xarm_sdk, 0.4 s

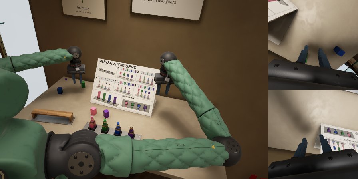R 529 -665 1032, 0 0 -100, 0 100 0, 40. L 816 -153 953, -1 0 -100, 1 100 0, 32. Base. Camera -342 -317 1638, 82 -17 -54, -16 -99 6
right.set_servo_cartesian([528.7, -664.6, 1032.3, 179.9, 0.1, 179.9])
right.set_gripper_position(311)
left.set_servo_cartesian([816.2, -153.2, 953.3, 180.0, -0.4, 179.3])
left.set_gripper_position(246)
base.move(0.0, 0.0, 0.0)

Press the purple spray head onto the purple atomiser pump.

right.set_servo_cartesian([528.8, -664.6, 1032.2, 179.9, 0.1, 180.0])
left.set_servo_cartesian([905.1, -102.7, 947.0, 179.9, -0.1, 179.3])
